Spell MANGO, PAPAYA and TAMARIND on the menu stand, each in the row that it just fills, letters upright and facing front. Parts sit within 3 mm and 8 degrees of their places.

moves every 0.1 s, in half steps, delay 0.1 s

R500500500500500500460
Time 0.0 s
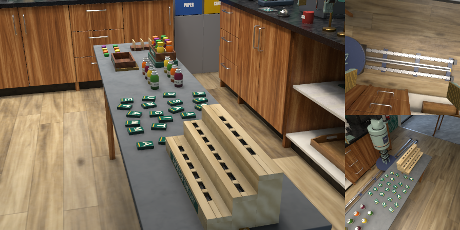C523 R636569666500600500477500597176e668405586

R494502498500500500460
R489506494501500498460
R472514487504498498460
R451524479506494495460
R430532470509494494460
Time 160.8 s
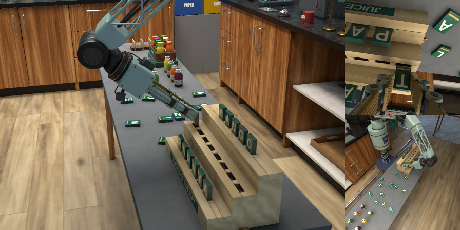C523 R511626552577562519476500597034e541504528

R500510500
R500510500
R500510500
R500512500
R502512501
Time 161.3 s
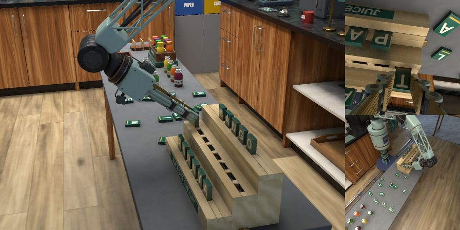C523 R511628552577562519476500597034e541506528

R500512500
R500510500
hold
hold
R500500500500500500500
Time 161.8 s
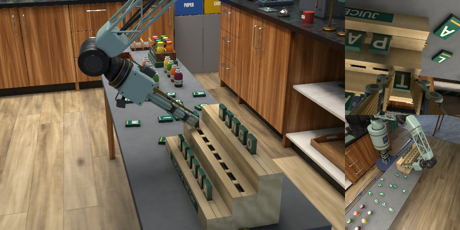C523 R511630552577561519476500597034e540507528

hold
hold
hold
R500500500500500500510
R500500500500500500505
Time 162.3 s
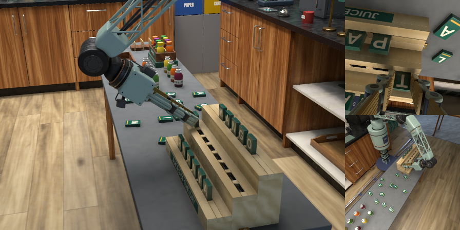C523 R511630552577561519476500597034e540507528

hold
hold
R498500499
R491498498
R480492497
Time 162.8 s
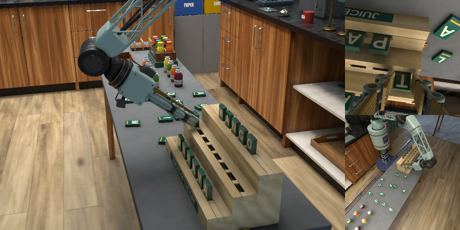C523 R511630552577561519476500597040e540508528

R462480497502500501500
R452474504505498506500
R463482530515492514500
R481496556522486521500
R493504570525484526500
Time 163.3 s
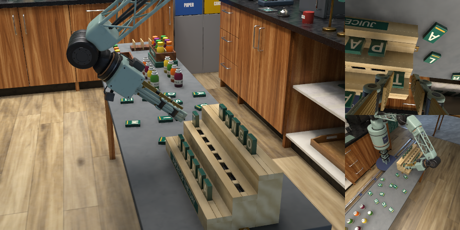C523 R501626555572565525474492596040e541505526

R495508576524482528500
R497510580523480530500
R501510586519478532500
R506508589513478532500
R510510594511478533500
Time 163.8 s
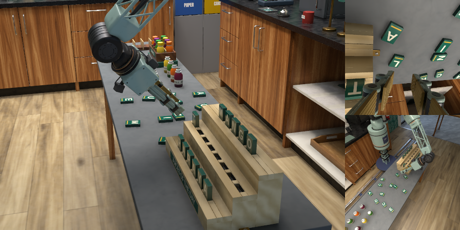C523 R501629577548573548464466587040e548485529

R513512600505480534500
R518512600499482534500
R520510600494484535500
R524512598491486536500
R528512596487490535500
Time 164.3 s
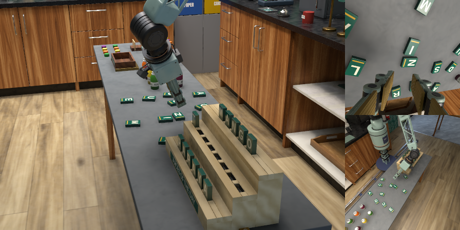C523 R504632601520581555463454581040e557469541

R530514594482492534500
R530512594479496532500
R531512593477498530500
R533514589477500530500
R534514588475500531500
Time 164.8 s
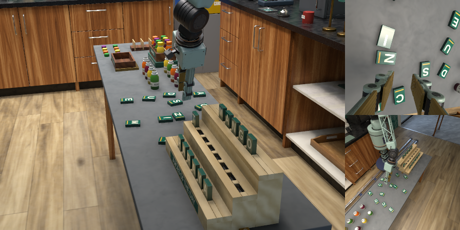C523 R512636630489591541473458587040e576456574

R534514588473502530500
R534514588474502528500
R530514577478502526500
R526512569479502522500
R523510570479502522500
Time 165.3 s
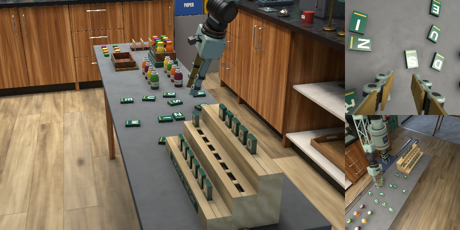C523 R520640651467592521484472595040e593458601

R528514576475502524500
R532518584474500525500
R534518585474498525500
R530516577478498523500
R525514564483498520500
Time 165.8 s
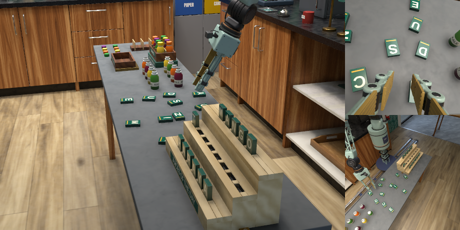C523 R528644672450586501488492599040e609470628

R518512546486498515500
R510508530493500510500
R504502515496500505500
R500500503
hold
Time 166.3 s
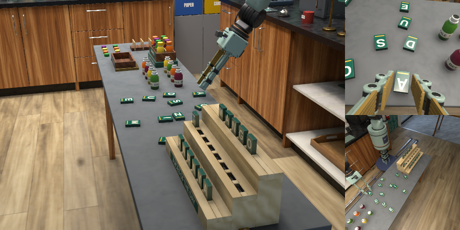C523 R532646681442581492487501599040e615477636

R500502500502502501500
hold
hold
R500504500500500500510
R500510500
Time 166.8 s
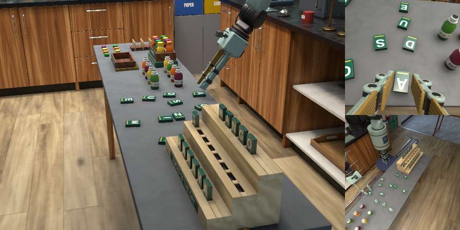C523 R532646681442581493488500599040e615477636

R500520500
R502526501
R502526501
R499520502
R500514500
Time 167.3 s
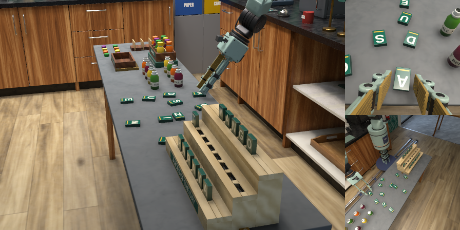C523 R532652681442581493488500599050e614482638

R500510500
hold
hold
hold
R500500500500500500460
R500500500500500500460
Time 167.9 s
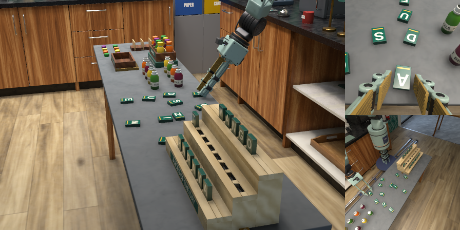C523 R532654681442581493488500599050e614483638

R500500500500500500460
R500500500500500500460
R500500500500500500490
R500500500500500500490
R500496500500500500490
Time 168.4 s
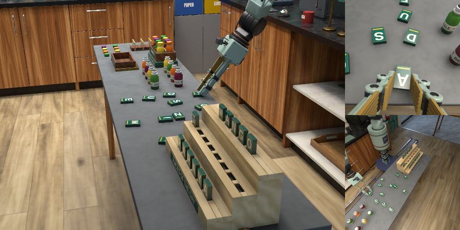C523 R532654681442581493488500599034e614483638

R500486500
R496470492501500498500
R490452477505502494500
R479446454511502488500
R467452428519502482500
